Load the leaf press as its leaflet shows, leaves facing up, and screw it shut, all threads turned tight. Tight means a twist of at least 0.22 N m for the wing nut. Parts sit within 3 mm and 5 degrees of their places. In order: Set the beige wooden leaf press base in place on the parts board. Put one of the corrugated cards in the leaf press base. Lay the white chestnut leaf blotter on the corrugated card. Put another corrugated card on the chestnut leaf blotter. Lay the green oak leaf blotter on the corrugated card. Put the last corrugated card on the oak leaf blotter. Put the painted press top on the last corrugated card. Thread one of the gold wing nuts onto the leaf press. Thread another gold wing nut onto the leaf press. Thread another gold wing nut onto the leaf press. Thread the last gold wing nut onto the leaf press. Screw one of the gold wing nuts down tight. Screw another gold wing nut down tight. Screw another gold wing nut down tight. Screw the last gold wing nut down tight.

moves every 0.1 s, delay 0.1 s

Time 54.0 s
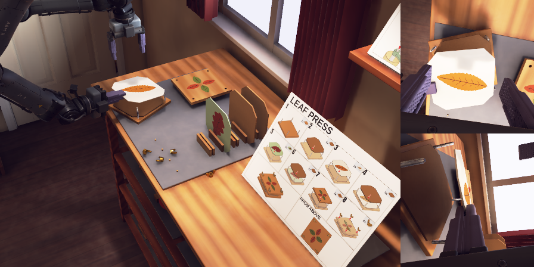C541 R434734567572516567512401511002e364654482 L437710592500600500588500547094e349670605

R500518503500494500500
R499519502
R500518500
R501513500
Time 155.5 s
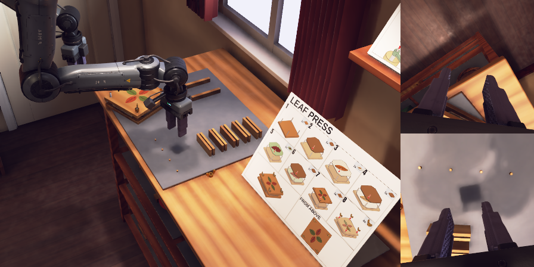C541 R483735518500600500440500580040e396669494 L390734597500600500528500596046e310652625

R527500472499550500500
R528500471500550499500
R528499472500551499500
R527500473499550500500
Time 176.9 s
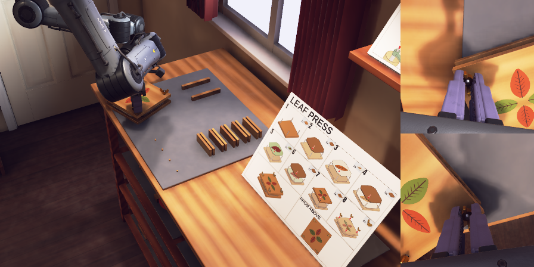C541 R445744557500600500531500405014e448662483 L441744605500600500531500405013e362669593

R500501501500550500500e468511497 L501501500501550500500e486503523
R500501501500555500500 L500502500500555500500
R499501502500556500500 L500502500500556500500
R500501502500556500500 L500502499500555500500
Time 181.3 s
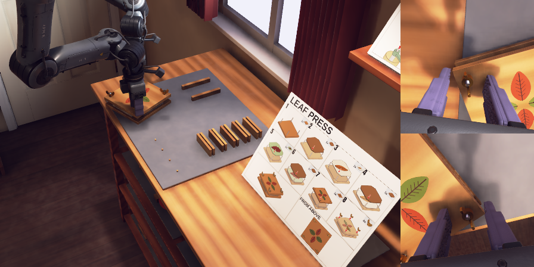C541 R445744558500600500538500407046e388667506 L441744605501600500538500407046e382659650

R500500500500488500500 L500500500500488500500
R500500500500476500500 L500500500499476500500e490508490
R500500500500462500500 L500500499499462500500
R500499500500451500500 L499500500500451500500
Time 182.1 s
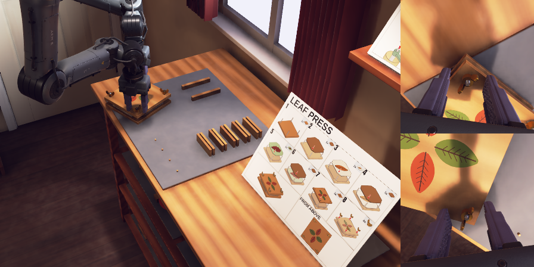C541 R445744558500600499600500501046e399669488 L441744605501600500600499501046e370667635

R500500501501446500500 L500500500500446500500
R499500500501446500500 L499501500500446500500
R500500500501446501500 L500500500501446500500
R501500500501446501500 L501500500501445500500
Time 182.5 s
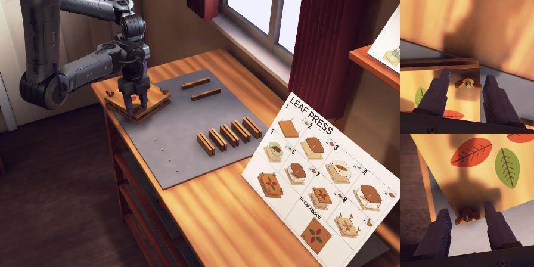C541 R445744558500600500566500575046e401669483 L441744605500600500567500575046e361670623

R500500500500446500500 L501500500500445500500
R500500500500446500500 L500500500500446500500
R500500501500446501500 L500499499500447499500
R500500500500446501500 L500500500501446499500
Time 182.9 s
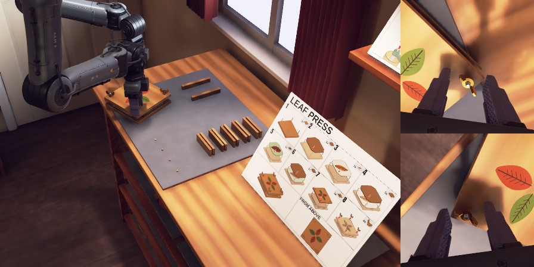C541 R445744558500600500499500600046e403669480 L441744605500600500499500600046e356671617

R500500500501446500500 L500500500500446500500
R501500500501446500500 L501500500500446500500
R500500500500445500500e514501501 L500500500500446499500
R500500501500445501500 L500500501501446499500
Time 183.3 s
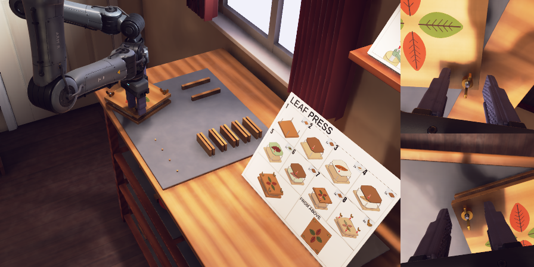C541 R445744558500600500425500566046e407669479 L441744605500600500425500566046e353671613

R500500500500446501500 L500500500500446500500
R500500500500446500500 L500500500500446500500
R500500500500446500500e525500503 L500500500500446500500
R500500500500446500500 L501500500500445500500
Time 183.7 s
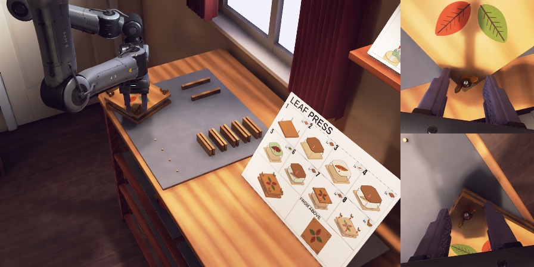C541 R445744558500600500401500489046e414669480 L441744605500600500401500489046e352671609

R500500500500446501500 L501500500500445500500
R500501500500446501500 L500500500500446500500e506500492
R500501501500446500500 L500500501500446500500
R500500500500446500500 L500500501500446500500
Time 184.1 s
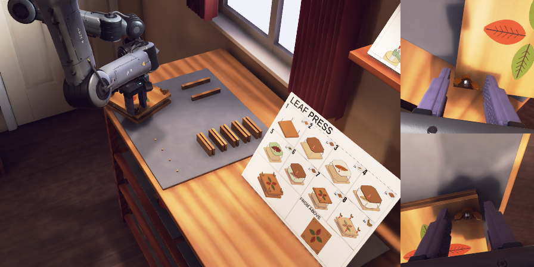C541 R445744558500600500442500419046e428668481 L441744605501600500442500419046e355671604

R500500499500446501500 L501500499500446500500
R500500500499448501500 L500500500500448501500
R501500500500457500500 L500500500500457501500e512498485
R500500500500469500460 L500500500501470500460
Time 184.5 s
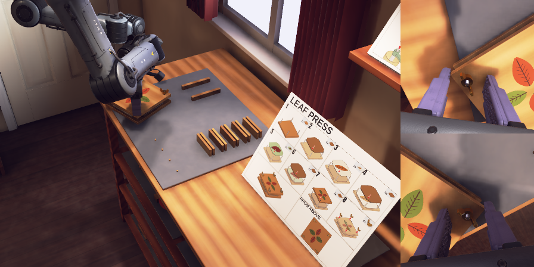C541 R445744558500600500518500402046e444664482 L441744605501600499518499402046e360670595

R499500499500484500460 L499501499501484500460
R500500501500496500460 L499500500500495501460
hold
R500500501500500500462
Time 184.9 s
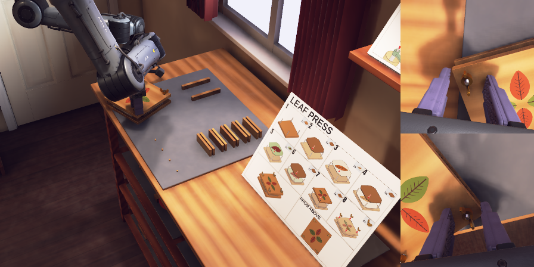C541 R445744558500600500538500408031e449662483 L441744605500600500538500408039e362669592

L500500500500500500468
hold
hold
R500500500500502500500 L501500500500503500500
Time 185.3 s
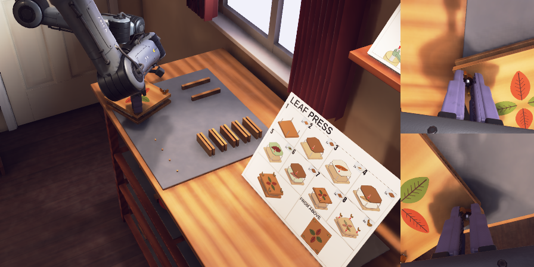C541 R445744558500600500538499408013e449662483 L441744605500600500538500408013e363669593

R500500500500512500500 L501501500500512500500
R500500500500524500500 L501501500500524499500
R499501501500538500500e476509496 L501501500500539499500
R499501501501550500500 L501501500500550500500
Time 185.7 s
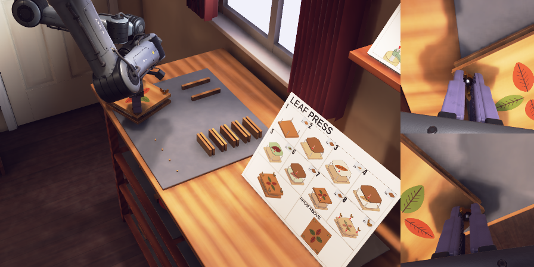C541 R445744558500600499513499401013e447663482 L441744606500600500513500401013e361670595

R499501501501555500500 L501501499500554500500
R499501501500555500500 L501501499500556500500
R499501501500555500500 L500501499500556500500
R500501501501555500500 L500501499500556500500
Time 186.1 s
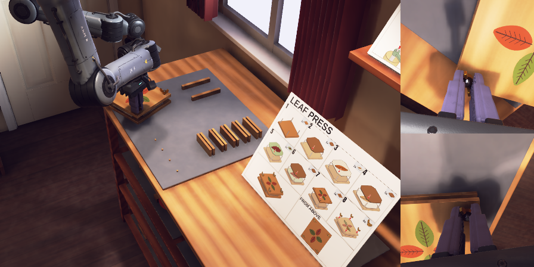C541 R445744557500600499437500422013e432667481 L441744606500600500437500422013e356670603

R500501502501556500500 L500501498500556500500
R500501502501556500500 L500501498500555500500
R500501502501555500500 L500501498500555500500
R500501502501555500500 L499502498500556500500
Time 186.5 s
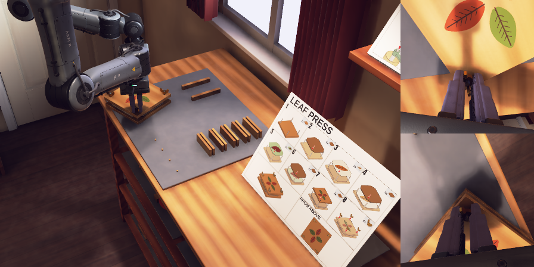C541 R445744557500600499400500495013e417669480 L441744606500600500400500495013e353671608

R500501502501555500500 L499502498500556500500
R501501502501556500500 L499502498500555500500
R501501502501556500500 L499502498500555500500
R501501501501555499500 L498502498500556500500e505501513
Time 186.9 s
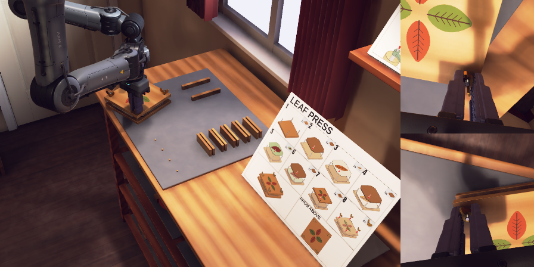C541 R445744557500600499430500571013e408669479 L441744606501600500429500571013e353671612

R501501501501555499500 L498502498500555501500
R501501501500556499500 L498502499501555501500
R501501501500556500500 L498502499501556500500
R501501501500555500500 L498502499501555500500
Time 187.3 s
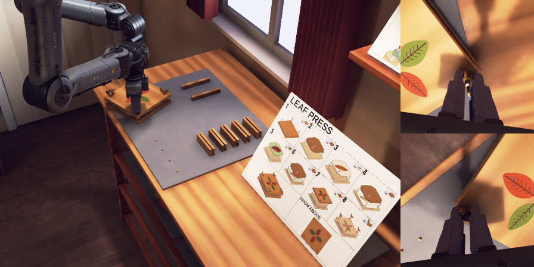C541 R445744557500600499506501600013e403669480 L442744605501600500506500600013e356671617

R501501501500555499500 L498502500501555501500
R501501501500556499500 L498502500501555501500
R501501501500555499500 L499502500501555500500
R501501500500555500500 L499502500501556500500
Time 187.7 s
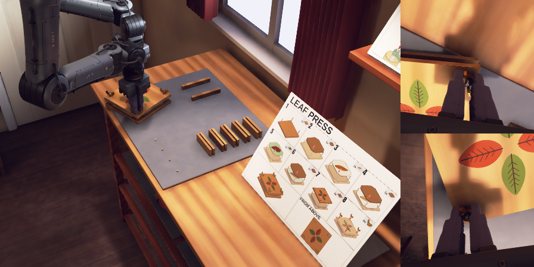C541 R445744558500600500578500563013e400669483 L441744605501600500578500563013e361670624

R500501500500556500500e492500513 L499502501501555500500
R500501500500556500500 L499502501501555500500
R500501500500555500500 L499502501501555500500
R500501500500555500500 L500502501501555500500
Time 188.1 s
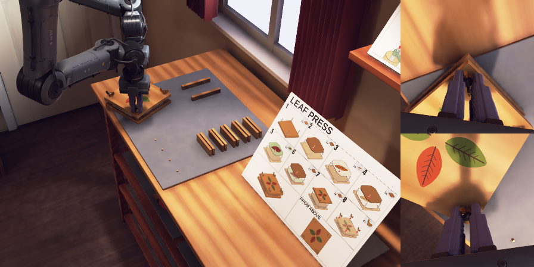C541 R445744558500600500599500484013e397669489 L441744605500600500599499484013e370667637

R500501500500555500500 L500502501501555500500
R499501500500553500500e483496530 L500502501501553500500
R499501500500544500500 L500502501501543500500
R499501500500531500500e490496517 L500502501500531500500
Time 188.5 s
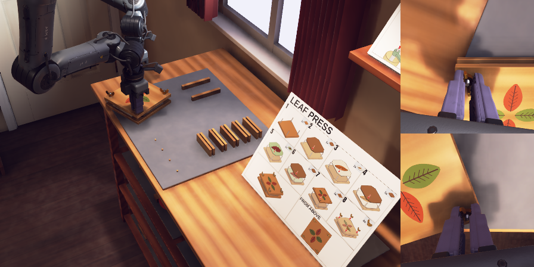C541 R445744558500600500557500418013e391668500 L441744605500600500557500418013e380661647

R499501501500516500500 L500502501500517500500
hold
R499501501500501500500
hold
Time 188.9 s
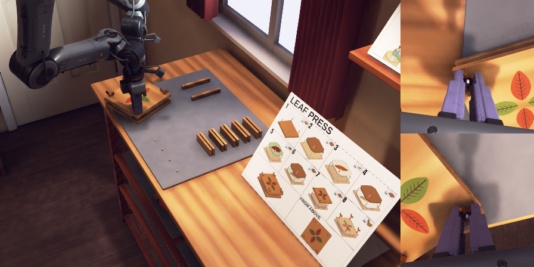C541 R445744557500600500538500408013e388667505 L441744605500600500538500407013e382659650

R499501501500500500533 L500502500500500499533
hold
L500502500500499500500
hold
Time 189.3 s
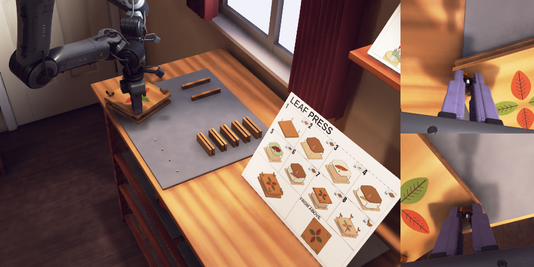C541 R445744558500600500537500407025e388667505 L441744605500600500537500407014e382659651

hold
hold
R500500500500498500500 L501499500500498500500
R500500500500488500500 L501499500500488500500
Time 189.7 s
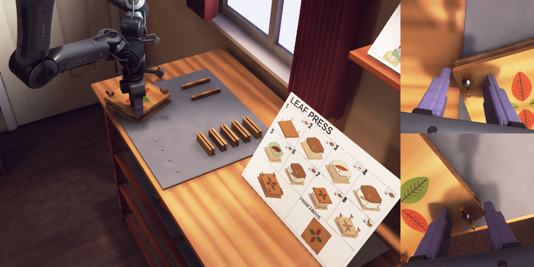C541 R445744558500600500538500408046e388667505 L441745605500600500538500408046e382659650

R501499500500476500500e511504482 L500499500500476500500e490507491
R501499499500462500500 L500500500500462500500
R500499499500450500500 L500500499500451500500
R500500500500446501500 L500500500500446500500
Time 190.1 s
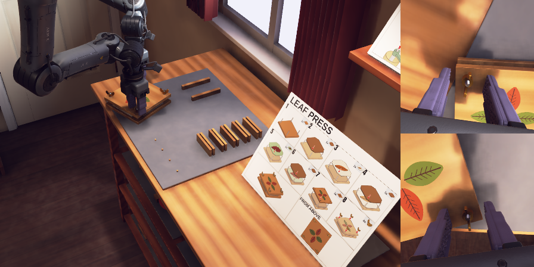C541 R445744558500600499575499433046e392669499 L441744605500600500575500434046e379661647

R500500500500446501500 L500500500500446500500e479513475
R500500500501446501500 L500500500500446500500
R499500500501445501500 L499500499500445500500
R499500500501446500500 L500500500501445500500
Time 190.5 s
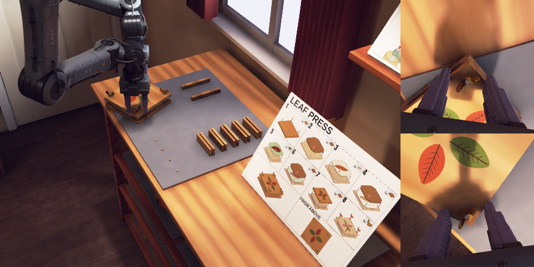C541 R445744558500600499599500511046e398669488 L441744605500600499599500511046e370667636

R500499501501446500500 L500500500501446500500
R500500500501446500500 L500500500500446500500
R501500500500446500500 L500500500500446499500
R500500500500446501500 L500500500501446499500
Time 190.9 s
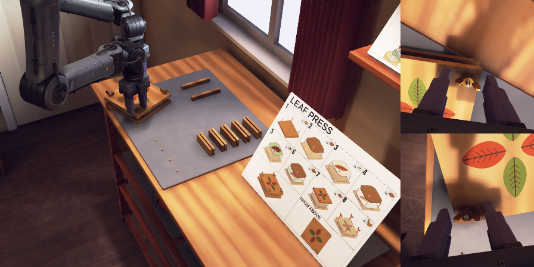C541 R445744558500600500558500581046e401669482 L441744605500600500558500581046e362670624

R500500501500446501500 L501500500500446500500
R499500500501446501500 L501500501500446500500
R500500500501446500500 L500500500500446499500
R500500500500446500500 L500500500500446499500
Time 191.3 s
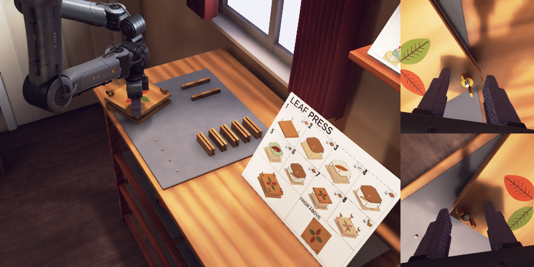C541 R445744558500600500479500598046e404668480 L441744605500600500479500598046e356671617

R500500500500445500500e515502500 L500500500500446500500
R501500500500446501500 L501499500500446500500
R501500500500446501500 L501500500501446500500
R499500501500446501500 L499500500501446500500
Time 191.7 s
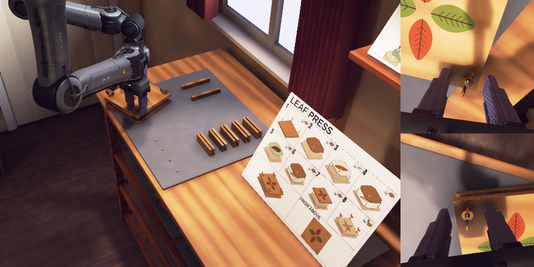C541 R445744558500600500413500550046e410669479 L441744605500600500413501549046e353671612

R500500500500446500500 L500500500500446500500
R500500500500445500500 L500500500500445500500
R500501500500445500500 L500500500500445500500
R500501500500446501500 L501500500500446499500
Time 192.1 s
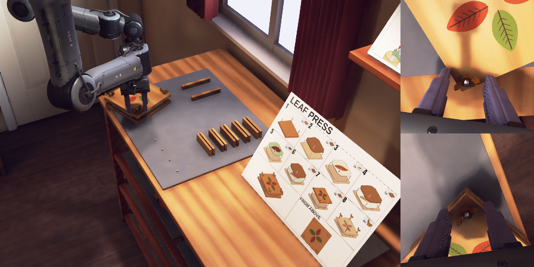C541 R445744558500600500405500468046e418669480 L441744605500600500405500468046e353671608

R501500500500446501500 L501500500501446500500e506500492
R500500501500446500500 L500500500500446500500
R500500500500446500500 L500500501500446500500
R500500499500446501500 L500501499500446501500
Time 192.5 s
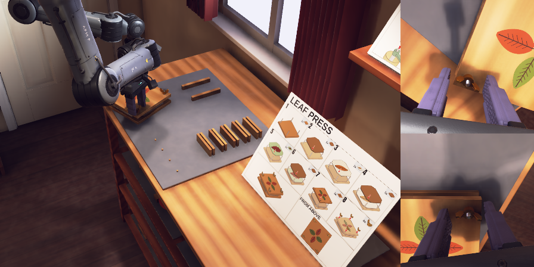C541 R445744558501600500460500408046e434667481 L441744606501600500460500408046e356671603

R500500500500448501500 L501500500500448500500e513499485
R501500500500458500500 L500500500500457500500
R499500500500470500460 L498500500500469501460
R500500500500484500460 L500500500501484501460
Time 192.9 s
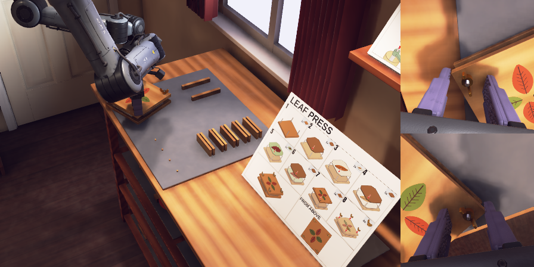C541 R445744558500600500529500404046e448662482 L441744605501600499530499405046e360670595

R500500500500495500460 L501500500501496500460
L499500501500500500460
hold
R501500501500500500470 L500500500
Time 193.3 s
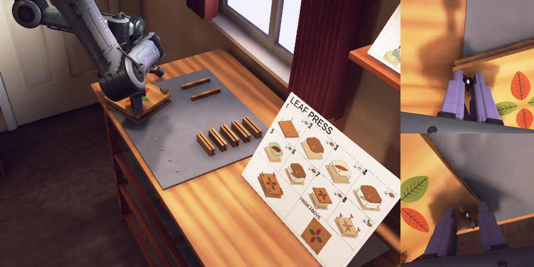C541 R445744557500600500538500408024e450661483 L441744605500600500538500408014e362670593

hold
hold
R500500501500502500500 L500500500500502500500
R500500501500512500500 L501501500500512500500
R500500501500524500500 L501501500500524500500
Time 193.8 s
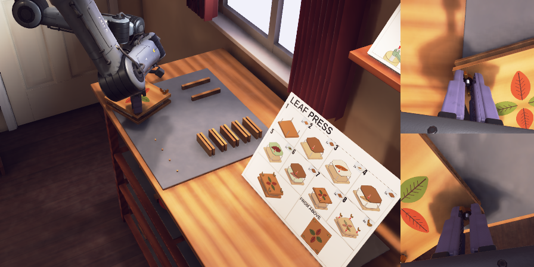C541 R445744557500600500535500406013e449662482 L441744605500600500535500406013e361670594

R500501501500539500500 L501501500500539500500
R500501501500550500500 L501501500500550500500
R500501501500555500500e464511497 L501501500501555500500
R500501501500556500500 L501501500501556500500
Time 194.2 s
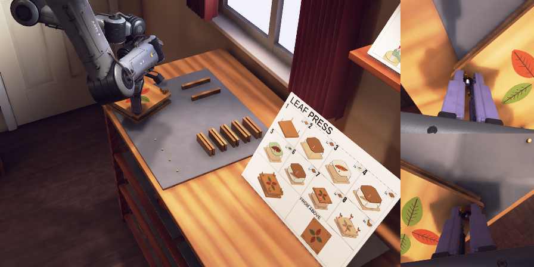C541 R445744557500600500474500403013e437666481 L441744605500600500474500403013e357671602

R500501501500556500500 L500501499500556500500
R500501501500555500500 L500501499500555500500
R500501501500555500500 L500502499500556500500
R500501501500556500500 L500502499500556500500
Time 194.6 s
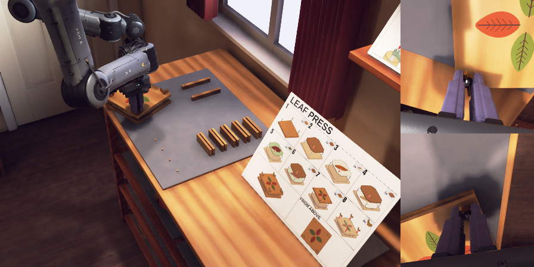C541 R445744557500600500416500445013e425668481 L441744606500600500416500446013e354671606

R500501501500556500500 L500502499500555500500
R500501501500556500500 L500502499500555500500
R500501501501556500500 L500502499500556500500
R499501501501556500500 L499502499500556500500e502500513
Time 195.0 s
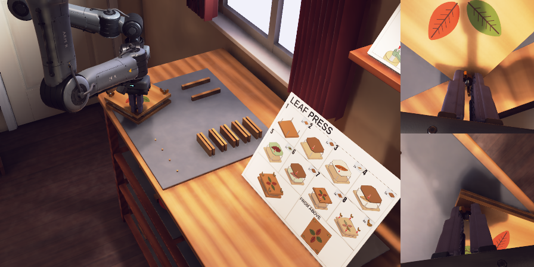C541 R445744557500600499407500536013e411669480 L441744606500600500407500536013e353671611

R499501501500555500500 L499502499500555500500
R499501501500555500500 L499502499501555500500
R499501501501556500500 L499502499501555500500
R499501501501556500500 L499502499500556500500
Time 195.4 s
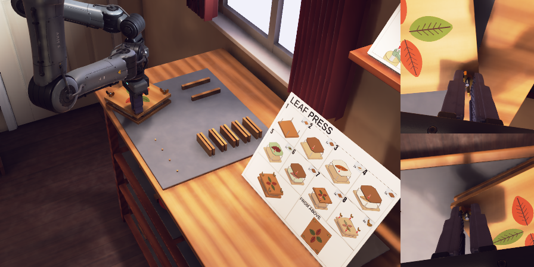C541 R445744557500600499454501589013e406669479 L441744606501600500455500589013e354671615

R499501501500555500500 L499502499500556500500
R499501501500556500500 L499502500501555500500
R499501501500556500500 L499502500501555500500
R499501501500555499500 L499502500501555500500
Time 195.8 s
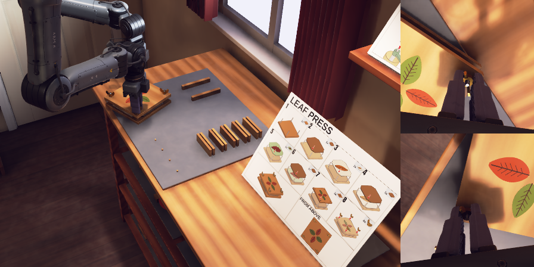C541 R445744557500600499536501593013e402669481 L441744605501600500536500593013e358670621

R499501501500555499500 L499502500501556500500
R499501501500556500500 L499502500501556500500
R499501502501556500500e491501514 L499502500501555500500
R499501502501555500500 L499502501501555500500
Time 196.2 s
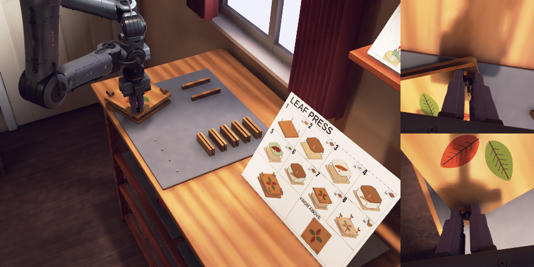C541 R445744557500600499593500536013e399669486 L441744605501600500594499535013e366669631

R499501502500555500500 L499502501501556500500
R499501502500556499500 L500502501501556500500
R500501502500556499500 L500502501501555500500
R500501502501553500500e479495531 L500502501501553500500
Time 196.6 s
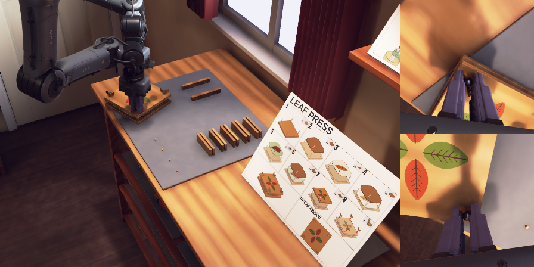C541 R445744557500600499584500445013e394669496 L441744605500600500583500445013e378662646

R500501501501544500500 L500502501500544500500
R499501501500532500500 L500502501500531500500
R499501501500518500500 L500502500500517500500
hold
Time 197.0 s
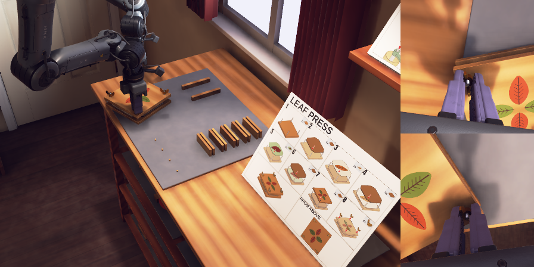C541 R445744557499600499543500410013e389667504 L441744605500600500543500410013e382658651

hold
R500501501500500500533 L500502500500500500533
hold
hold
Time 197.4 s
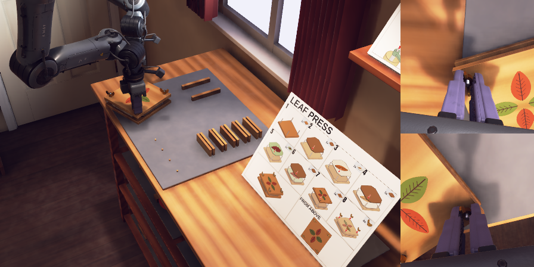C541 R445744557499600500538500407013e388667506 L441744605500600500538500407013e383658651

hold
hold
hold
R500500500500498500500 L500500500500498500500
